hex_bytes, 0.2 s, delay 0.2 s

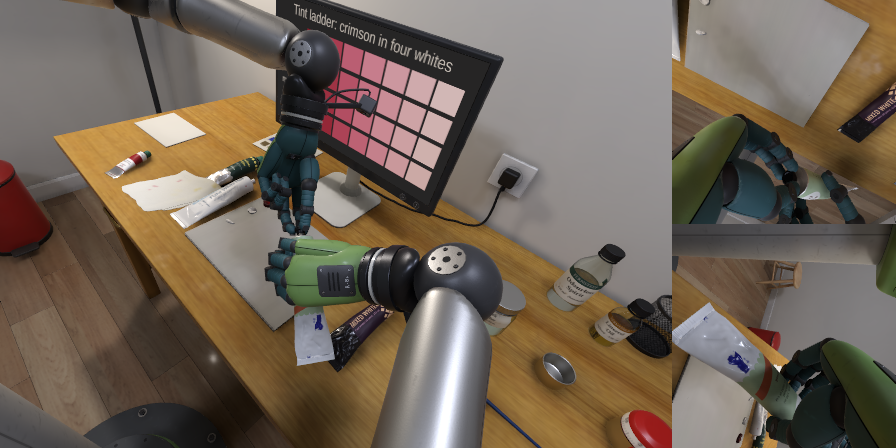R 4 353 276, -18 64 75, -96 4 -26, 29, tips 13 25 125, 22 69 125, 4 70 125, -13 68 122, -28 66 109. L -9 317 333, 17 48 -86, 40 -83 -39, 8, tips 15 -36 124, 24 -58 125, 6 -59 125, -10 -42 57, -22 -41 52. Camera 520, 9 68 73, 99 -13 0

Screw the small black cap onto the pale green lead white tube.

800800800800800800DA48008008008008008008008008008008008008008008007FA81280B7F780DCBDFFF8007CC7E67FC8227F27F78227FB800800800800800800
